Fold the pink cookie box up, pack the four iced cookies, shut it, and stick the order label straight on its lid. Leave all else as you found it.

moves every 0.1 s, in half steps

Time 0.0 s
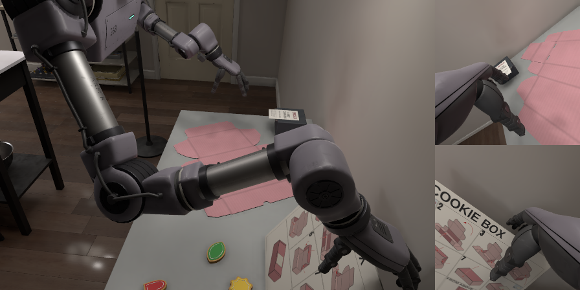C533 R560614337500600500599500490096t515488623i526605624m505606625r484606622l460602603e464594361 L512632542500600500401500510096t515512623i526395624m505394625r484394622l460398603e418566586

hold
R490478502500500497500
R478442505501502496500
R465422507501502496500
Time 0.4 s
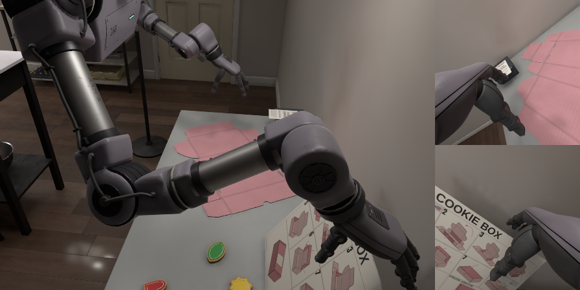C533 R557606337502600500599498489096t515488623i526605624m505606625r484606622l460602603e462594358 L511632542500600500401500510096t515512623i526395624m505394625r484394622l460398603e418566586

R462422510501502496500
R464440511501500496500
R469458508501498498500
R478478505
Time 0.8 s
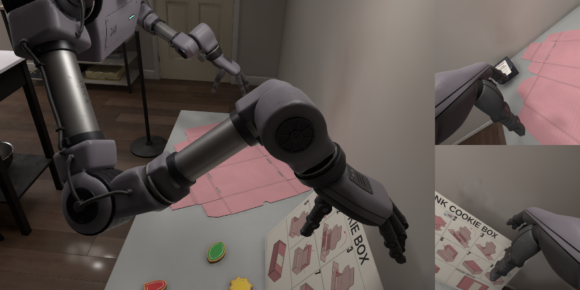C533 R549594339505600500599495489096t515488623i526605624m505606625r484606622l460602603e455591350 L511632542500600500401500510096t515512623i526395624m505394625r484394622l460398603e418566586

R487494500502498501500
R494510498500498503500
R497526495499500504500
R497534497499502504500
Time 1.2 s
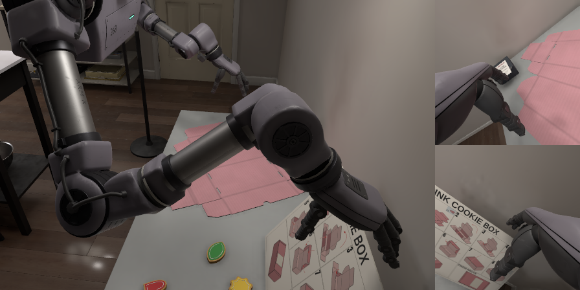C533 R548598339502600500599498489096t515488623i526605624m505606625r484606622l460602603e453591349 L512632542500600500401500510096t515512623i526395624m505394625r484394622l460398603e418566586

R494528500498502506500
R490520499
R484512497502498501500
R485508495502498501500
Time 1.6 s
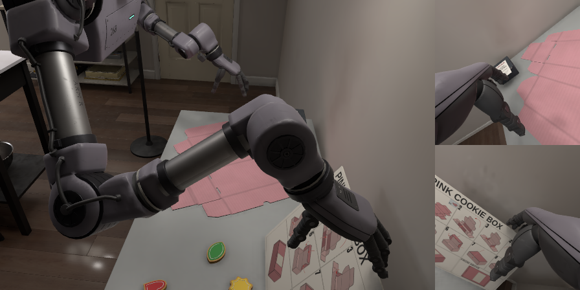C533 R545602338500600500599500490096t515488623i526605624m505606625r484606622l460602603e450592349 L511632542500600500401500510096t515512623i526395624m505394625r484394622l460398603e418566586

R494502498
hold
hold
hold
B499504497
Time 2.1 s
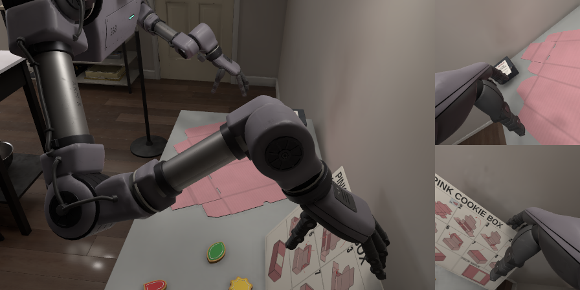C533 R545602338500600500599500490096t515488623i526605624m505606625r484606622l460602603e449592348 L512632542500600500401500510096t515512623i526395624m505394625r484394622l460398603e418566586

B496515489
B492530479
B489543469
B487553462
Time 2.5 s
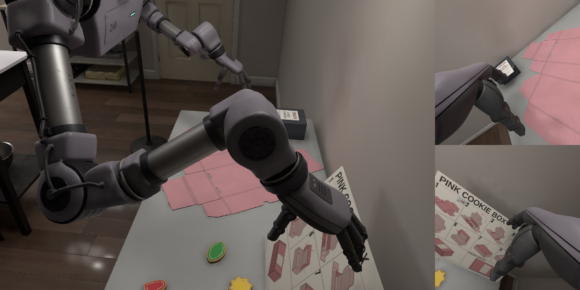C533 R536602343500600500599500484096t515488623i526605624m505606625r484606622l460602603e441592359 L515632548500600500401500516096t515512623i526395624m505394625r484394622l460398603e424567598

B487555461
B487555461
B488549465
B490540471
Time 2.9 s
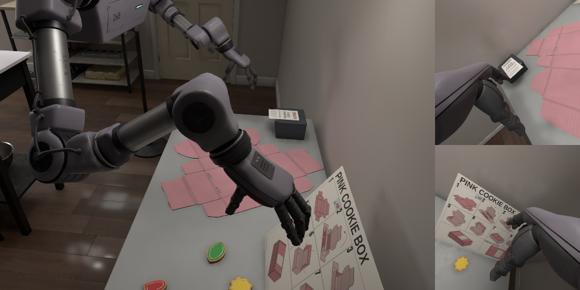C533 R519602355500600500596500472096t515488623i526605624m505606625r484606622l460602603e427592381 L522632562500600500404500527096t515512623i526395624m505394625r484394622l460398603e437566621

B493527479
B497511491
hold
hold
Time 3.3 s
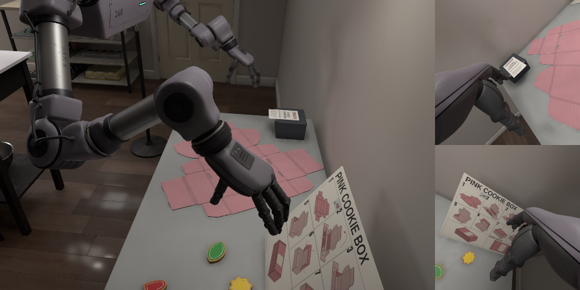C533 R514602359500600500595500469096t515488623i526605624m505606625r484606622l460602603e423592389 L525632565500600500405500531096t515512623i526395624m505394625r484394622l460398603e443566628

hold
hold
hold
hold
Lt511493502i501495498m500498500
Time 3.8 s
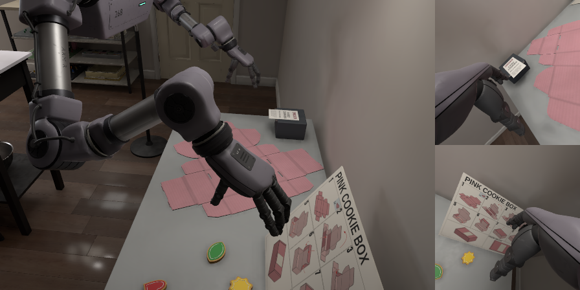C533 R514602359500600500595500469096t515488623i526605624m505606625r484606622l460602603e423592388 L525632565500600500405500531096t515512623i526394624m505394625r484394622l460398603e442566627

Lt543468499i502485493m500490498r499495498l500499499
Lt559437483i503470481m500476494r499485495l499494496
Lt544415463i503471479m500462483r497472485l497486490
Lt500414453i503477479m500466480r497470480l496483486
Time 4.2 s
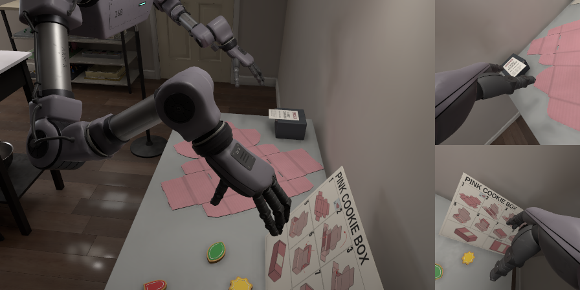C533 R514602359500600500595500469096t515488623i526605624m505606625r484606622l460602603e423592389 L525632565500600500405500531061t580438599i529364605m505361614r482372612l459390598e442566627

Lt483445467i501490489m500483488l497486487
Lm500492492r499490491
Lt488492497m500496496r500496495
Lt493496499l499496496
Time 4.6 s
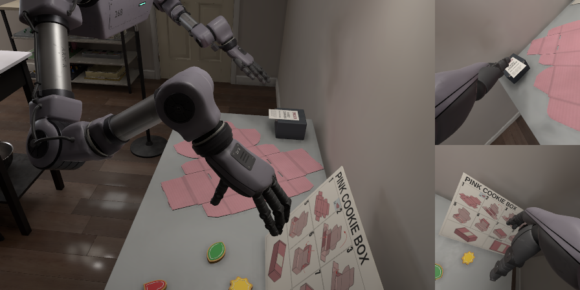C533 R514602359500600500595500469096t515488623i526605624m505606625r484606622l460602603e423592389 L525632565500600500405500531029t559398575i530360601m505347603r480356599l457382590e442566628

Rt511507502i501505498m500502500
Rt543532499i502515493m500510498r499506498l500501499
Rt559563483i503530481m500524494r499515495l499506496 Ll499498497
Rt544585463i503529479m500538483r497528485l497514490 Ll499498497
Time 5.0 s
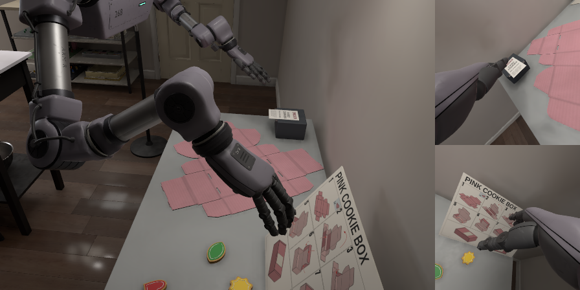C533 R514602359500600500595500469088t558517622i528621617m505618623r483613620l460602603e423592389 L525632565500600500405500531028t555396575i530360601m505347602r480356597l456379588e442566628

Rt500586453i503523479m500534480r497529480l496517486 Lt501500500
Rt483555467i501510489m500517488r498520484l497514487
Rm500509492r499510491 Lt501500500
Rt488508497m500504496r499505495 Lt499500500
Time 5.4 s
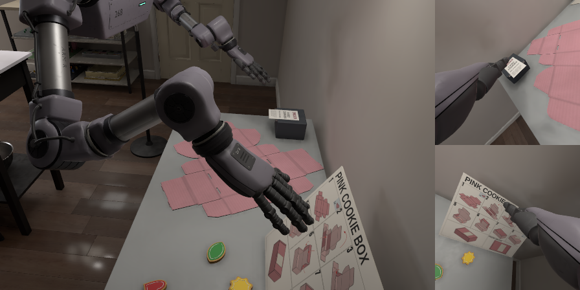C533 R514602359500600500595500469030t561601576i530640601m505652604r480643599l457618591e423592389 L525632565500600500405500531028t557396575i530360601m505347602r480356597l456380588e442566628

R499500502t493504499l499504496
R487504528500488500500 L493512502502504501500t499500500
R469510561498474499500m500499500 L483528504500508503500
R462516575497466500500m500499500l499502497 L475536502500510503500
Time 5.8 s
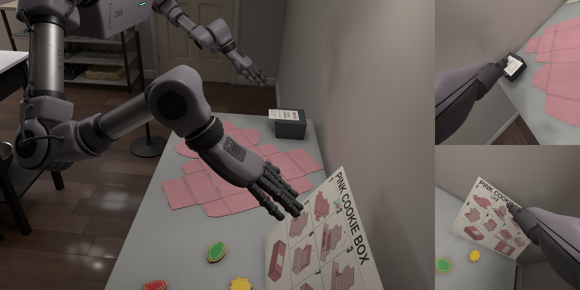C533 R510603367500600499598499481026t556604575i530640601m505649607r480645597l456621588e417592388 L522636565499600500406499535028t555396575i530360601m505347602r480356597l456380588e440568626

R465522581500464503500m500499500l499502497 L475538502502510504500
R470524575503466503500t501500500m500505494 L479536497500510503500
R474528570503466503500 L477536496500510503500
R476534569502466504500t501500500 L471540494500512503500
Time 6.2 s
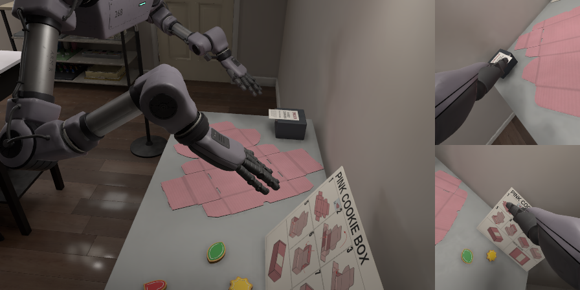C533 R504608381499600499600501504026t557603575i530640601m505649607r480645597l456620588e408594391 L517643565497600501409496541028t555396575i530360601m505347602r480356597l456380588e431576620

R482538561503468503500t499500500 L474540491499512502500
R487544558503466503500m500499500 L472540487497512500500
R491550553503466503500t499500500m500503496 L467544483497514500500
R498556551504466501500 L469542478496514499500
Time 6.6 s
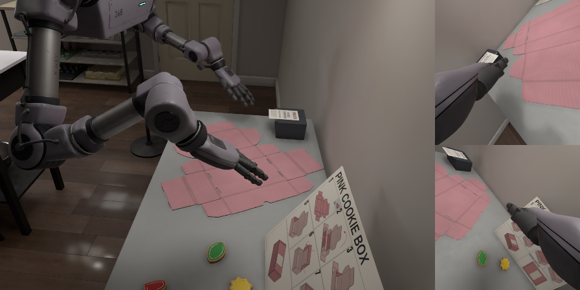C533 R501619396497600500595503532026t555604575i530640601m505649608r480645597l456620588e407600400 L510654562496600500414497552028t555396575i530360601m505347602r480356597l456379588e422584611

R502558547503466500500 L470540474496514499500
R509560545503466500500 L469540471496512499500
R515562544504466498500 L471536470494512498500
R521564547504466498500 L472534468494512495500
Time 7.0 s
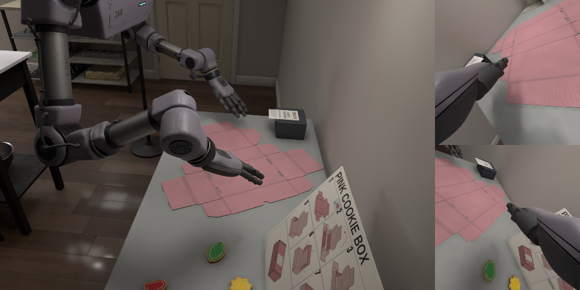C533 R503633406497600502583501556026t555604575i530640601m505650606r480645597l456620588e412607412 L504662555498600496420501560028t555396575i530360601m505347602r480356597l456379587e414590600

R522566548505466497500m500499500 L472532465494512495500
R523562546504466495500m500503496 L475530465495510496500
R525562548504468495500m500504495 L477526462494510495500
R528562550507468495500 L480524462494510495500
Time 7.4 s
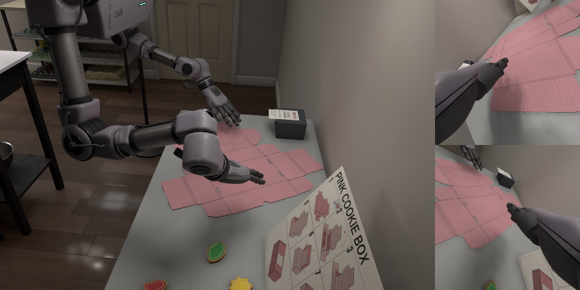C533 R508647417499600505566496575026t555604575i530640601m505650607r480645597l456621588e421611425 L498668547502600493425506566028t555396575i530360601m505347602r480356597l456379587e408594589

R528562550508468494500 L482522463495508493500
R528560550507468492500 L481520460495506493500
R528560553507468492500 L480518459495506493500
R528560556508466494500 L484516460495508493500l499497497
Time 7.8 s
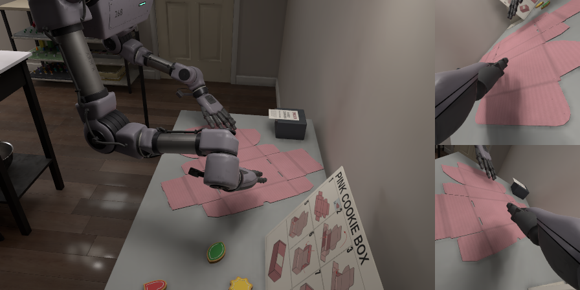C533 R514661429502599512545489589026t555604575i530640601m505650606r480645597l456621587e432611433 L494673538507599490429512570028t555396575i530360601m505347602r480356597l456379587e403596578

R527558555508466494500 L485516459495508493500
R524556555508468494500 L485514459494506492500
R518556555508468494500 L484512457494506492500l500501500
R513544546508474494500m500499500 L489510467497504495500l500501501
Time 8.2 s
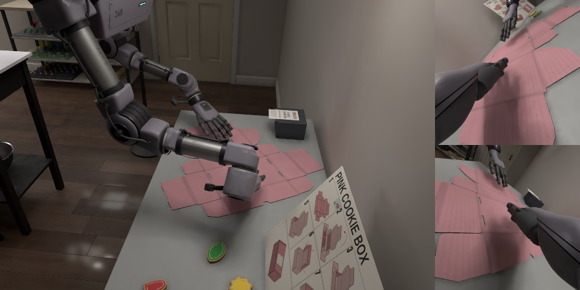C533 R519673441503598519521481596026t555604575i530640601m505650606r480645597l456621587e445607438 L492675528512598486434519573028t555396575i530360601m505347602r480356597l456378585e400597568

R510530532504480495500m500503496 L494506476498502496500
R503518518503488497500m500504495 L495504485
hold
hold
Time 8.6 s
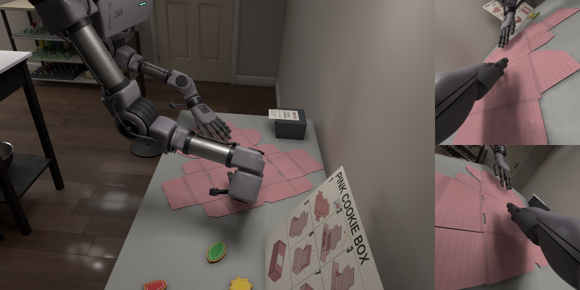C533 R520676445503598521514479597026t555604575i530640601m505650606r480645597l456621587e450605439 L491676526514598485435520573028t555396575i530360601m505347602r480356597l456378585e399597564

Rl499503496
hold
Rl500502498
Rl500502498
R501500498
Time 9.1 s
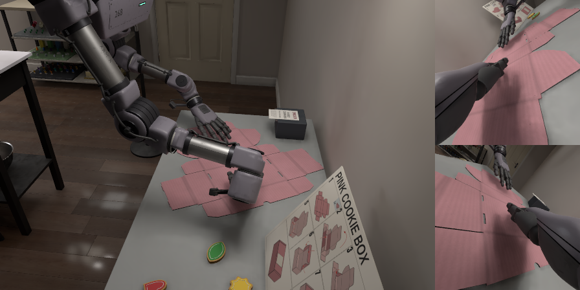C533 R520676445503598521514479597026t555604575i530640601m505650606r480645597l456623585e450605439 L491676526514598485434520573028t555396575i530360601m505347602r480356597l456378585e399597564

Rl500501498
hold
hold
R498516499l500501498 L500514500
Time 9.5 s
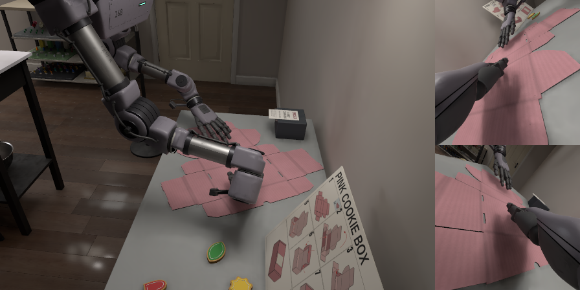C533 R520676444503598521514479597027t555604575i530640601m505650606r480645597l456622586e450605439 L491676526514598485434520573028t555396575i530360601m505347602r480356597l456378585e399597564

R497530497l500501498 L500530497
R500538497 L500538497
R501540498m500499500l500501498 L500540500
R500528500m500501498l499503497 L499526502i500498497
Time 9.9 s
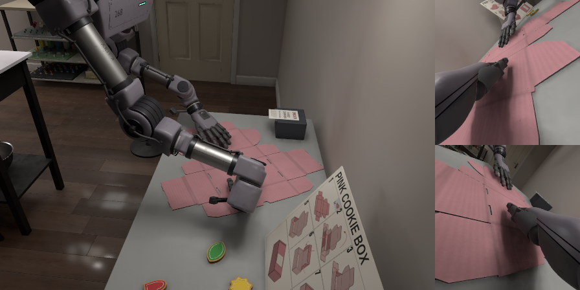C533 R520683444504597522513477596030t555604575i530643598m505654601r480645597l456621587e455602436 L491683525515598484435522572031t555396575i530357597m505344599r480355597l456378585e402599564

Ri500501499 L497516503i500500499m500502502r500501501
Ri500497503m500499500r500499501l500502498 Li500504503r500501502
Ri500497503 Li500501501m500504504r500501502
R493510502492504503500i500498501 L499510502506502505500i500504504m500504505
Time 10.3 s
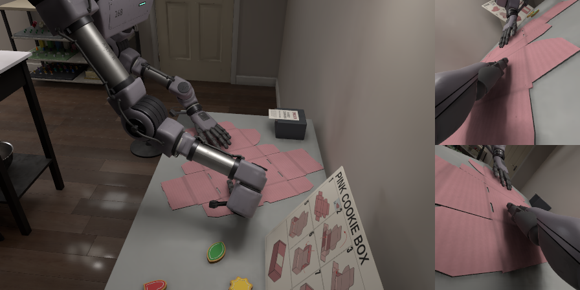C533 R520684444504597525513475596031t555604575i530644596m505656599r480646596l455623584e456601435 L491684525516597482435524572032t555396575i530356596m505344598r480354596l456378585e403599566

R476510500492512503500i500499500m500498501r500498502l500500499 L506510508506512505500i500502500r500502503
R456510499492520503500m500498501 L513510516506520505500i499504503
R442510500492524503500m500498501r500498503 L516508519506524505500i500503501m500505506
R436510498492522503500i500498502m500498501l500501499 L513508516505524507500i500502500m500506507r500502502
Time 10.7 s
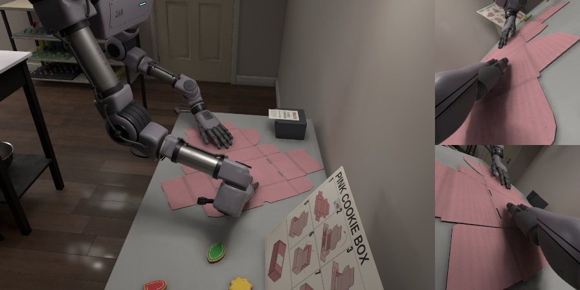C533 R514684444507597523526476594032t555604575i530645594m505656598r480646595l456621587e441608438 L494684527515597481445524580032t555396575i530356594m505344598r480354596l456378585e408601572

R438510499493520502500m500497502r500497504 L511508515505522507500i500502502m500506508
R436510501495520503500i500497503m500498501r500496504 L508508512506520505500m500507508r500502502
R436510501495518503500i500497504m500498500r501496505l500501498 L505508510506520505500i500502504r500503504
R435510502495518503500 L503508508506520505500m500507508r500504504
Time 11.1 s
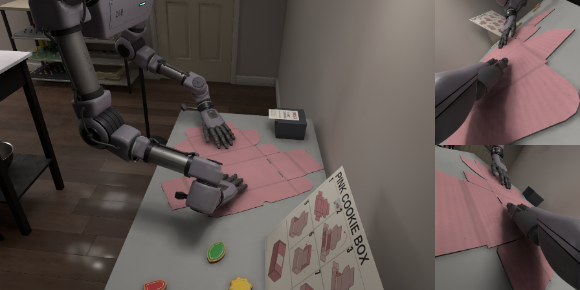C533 R503684444510597521541476588032t555604575i530644594m505657597r480647595l456622585e423613441 L497684530511597479458524588031t555396575i530356594m505344599r480354596l456378585e416602579

R436508504495518503500m500500498 L499510507506520505500i500503504m500508509r500504504
R435508505495516503500i499496505m500498500r501495506l500501499 L496510507506520505500m500509510
R437508506495516503500i500497504m500498502r501494506 L495510506506520505500i500502502r500503504
R438508508495516503500m500497503l500502498 L496510505507522504500m500510510r500504504
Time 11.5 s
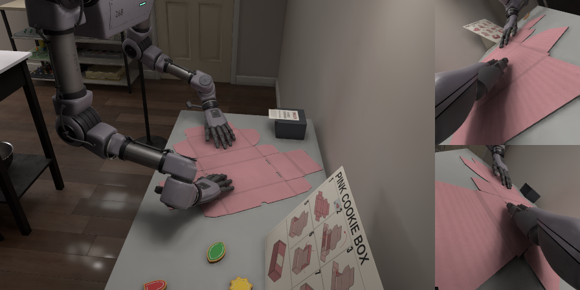C533 R491684445513597519553477582032t555604575i531645594m505656596r480647595l456622586e407613445 L499683530508597477470524592031t555396575i530356595m505345600r480355597l456378585e421603582

R437508509496516505500m500497504l500502498 L495510503507522504500m500510511r500503504
R435508508496516505500i499496506m500497504r501494506 L493510502507520504500i500501502m500510511
R437508509496516505500i499495506m500497505 L493512502509520505500m500510510
R437508512496516505500m500496505 L493512502509520505500m500511511
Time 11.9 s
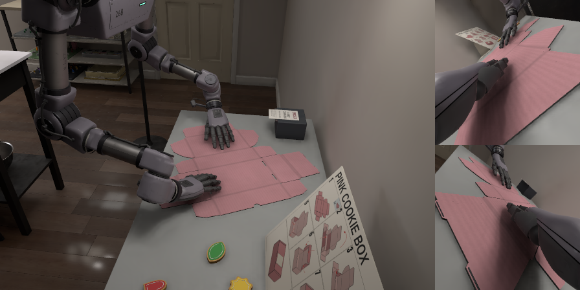C533 R480684447516597518564476573032t555604575i531645595m505656597r480646595l456623585e392611449 L499683530505597476483524596031t555396575i530356596m505345600r480355598l456378585e426604583

R437510512496516505500i499494506m500496505r501495505 L493512502507520504500i500503504r500502503
R436510513496516505500m500496506r501496505 L490512499509522502500m500511511r500502502
R436510513495516506500i499494506m500496506 L491510498510522503500r500503503
R436510516495516506500i499494507 L493512496510520503500m500511511r501504504
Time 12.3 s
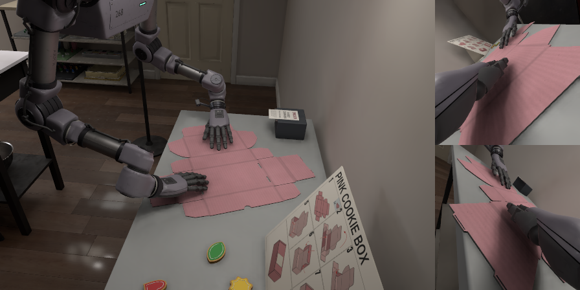C533 R470684450518597516573476564031t555604575i530644596m505656598r480646596l456623585e379606454 L499683530502597475497525597030t555396575i530357597m505346601r480356598l456378585e431606582

R436510516495516506500r501494507 L494512495509520502500m500511511r500502502
R438510518495514506500m500495506 L494512495509520502500
R438510520495516506500m500495507r501493508 L495512493511522502500m500511511
R438510520496516507500m500494507 L494512492511522502500
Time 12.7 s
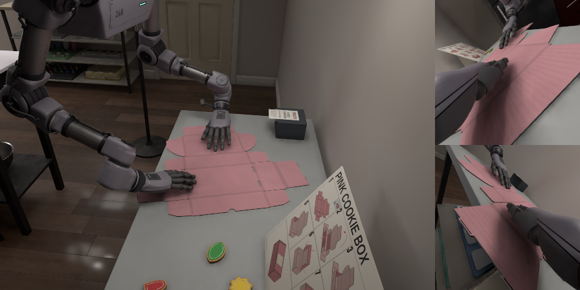C533 R459683453520597513582476552031t555604575i530644596m505656599r480645597l456623585e368599460 L500683528499597475511525596030t555396575i530357597m505346601r480356598l456378585e435608579

R438512520496516507500i499493507m500493509 L495512490511522502500i500502502r500501501
R439512522496516507500m500492509 L495512490510520501500
R457512516496510507500m500492509 L494512495510514501500m500511512
R475512508m500493508 L493512502
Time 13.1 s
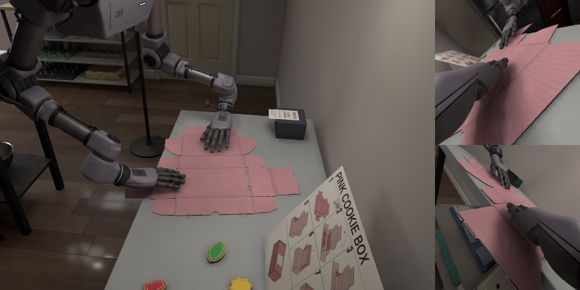C533 R450683456522597510588475541030t555604575i530643597m505655600r480645597l456623585e361593465 L500683526495597475523525594030t555396575i530357597m505346601r480356598l456378585e439609575

Rm500493508 Lm500512512
Ri499494507 Li500503502m500510511r500501501
R487508502 L492510503
R487494502i499494507 L492494503m500510510
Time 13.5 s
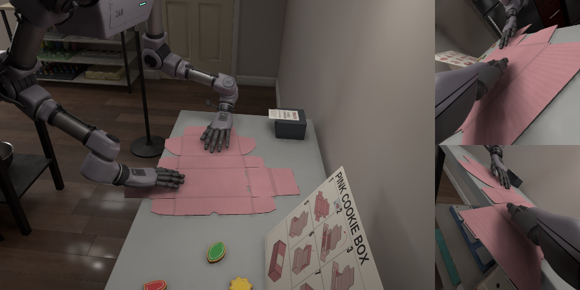C533 R450683456522597510588476541030t555604575i530643597m505655600r480644598l456623585e361593466 L500683526495597475523525594030t555396575i530358597m505346601r480356598l456378585e440610575

R487478502m500493508r501494506 L492476503i500503503m500512511
R490466502i499495505m500493507 L493466502i500501501m500510509r500500499
R497464503i500501499m500493506r500501499 L497466503i500499500r500499499
R502476501i501505495m500503496r499505495 L502478501m500496496
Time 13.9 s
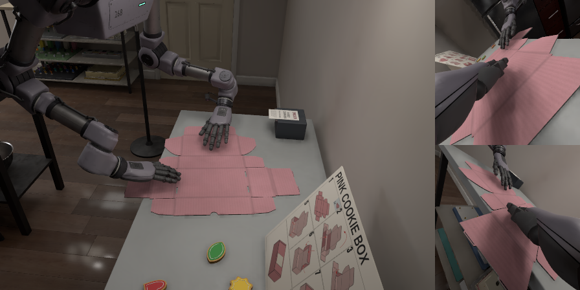C533 R448678457519598509588479543023t555604575i529637604m505647609r481639604l456623585e359590469 L499678526495598479523522595023t555396575i530360599m505357612r480357598l456378585e437609577

Ri501506494m500507493r499505494 L500492500i500498499m500492492
Rm500507493 Li500498498m500491491
Ri500502497r500502498 Lm500494494
Ri500502497 B500499501
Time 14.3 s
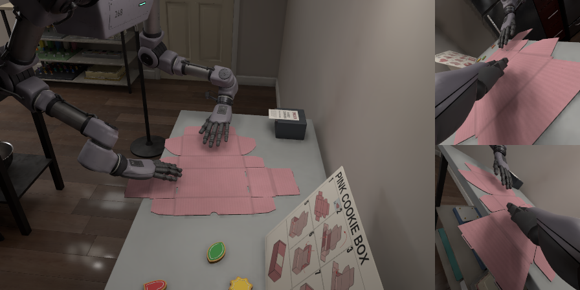C533 R448676457519598509588479543029t555604575i530643598m505653603r480644598l456623585e359589470 L499676526495598480524521595029t555396575i530357597m505348603r480355598l456378585e437609577

B494494506
Ri500501498 B483485516
B472476526
Ri500502497 B464468535
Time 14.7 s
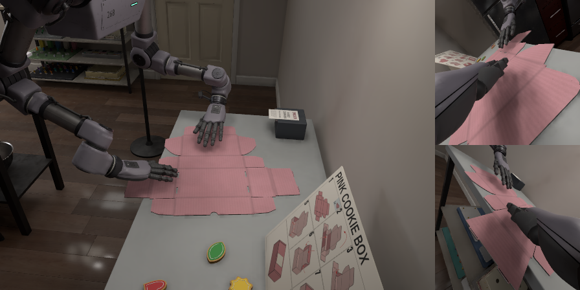C533 R443676455518598510586479547028t555604575i530641600m505653603r480645597l456623585e353590464 L490676526496598480519521596030t555396575i530357597m505347602r480355598l456378585e425609574

Ri500502497 B460463540
B459462540
R501500498 B461464538
B466470533
